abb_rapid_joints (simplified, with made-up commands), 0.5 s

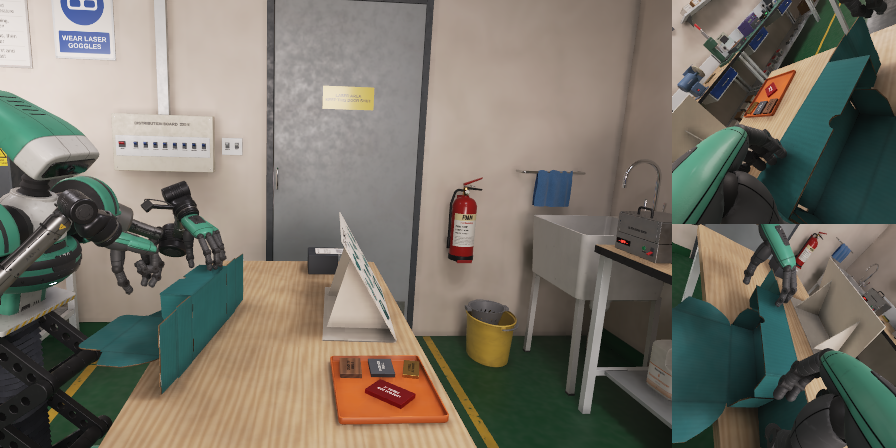R joints 53 54 -11 121 94 -91 -13, 446 -190 202, 4 9 -99, 47 88 10, 29, tips 15 27 124, 23 67 125, 6 74 125, -10 40 66, -22 39 59. L joints 59 44 -30 132 57 -89 27, 470 96 168, 13 -7 -99, -82 55 -15, 78, tips 15 0 125, 21 -93 125, 4 -93 125, -12 -93 122, -27 -93 108. Torso joints 169. Base. Camera 970 -1130 546, -11 97 -20, 99 12 3
T_ROB_R: MoveAbsJ [53.4,54.3,-10.7,121.0,93.8,-91.5,-12.6], v10, fine, tool0;
T_ROB_R: g_MoveTo 29.0;
T_ROB_R: Set_thumb [15.4,26.7,123.7];
T_ROB_R: Set_index [23.1,66.9,124.8];
T_ROB_R: Set_middle [6.4,74.4,125.0];
T_ROB_R: Set_ring [-10.0,40.1,65.6];
T_ROB_R: Set_little [-21.6,39.0,59.2];
T_ROB_L: MoveAbsJ [59.2,44.2,-30.5,132.3,57.3,-88.7,26.8], v10, fine, tool0;
T_ROB_L: g_MoveTo 78.3;
T_ROB_L: Set_thumb [14.9,-0.1,124.8];
T_ROB_L: Set_index [21.0,-93.2,124.9];
T_ROB_L: Set_middle [4.0,-93.5,124.9];
T_ROB_L: Set_ring [-12.3,-93.4,121.8];
T_ROB_L: Set_little [-27.2,-93.4,107.6];
Set_torso [169.5];
Set_base [0.0,0.0,0.0];

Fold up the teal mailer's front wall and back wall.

T_ROB_R: MoveAbsJ [69.7,43.3,-18.3,83.9,99.8,-103.9,-48.4], v300, fine, tool0;
T_ROB_R: g_MoveTo 29.2;
T_ROB_R: Set_thumb [15.2,24.6,124.3];
T_ROB_R: Set_index [24.1,68.8,125.1];
T_ROB_R: Set_middle [6.4,69.9,125.4];
T_ROB_R: Set_ring [-10.0,40.0,66.5];
T_ROB_R: Set_little [-20.6,39.0,60.0];
T_ROB_L: MoveAbsJ [59.3,43.5,-32.0,130.2,57.9,-89.8,26.3], v20, fine, tool0;
T_ROB_L: g_MoveTo 76.3;
T_ROB_L: Set_thumb [14.9,0.3,124.4];
T_ROB_L: Set_index [20.9,-92.3,124.6];
T_ROB_L: Set_middle [5.2,-88.9,127.5];
T_ROB_L: Set_ring [-12.4,-93.2,121.8];
T_ROB_L: Set_little [-27.6,-94.9,107.6];
Set_torso [168.7];
Set_base [0.1,0.0,0.0];
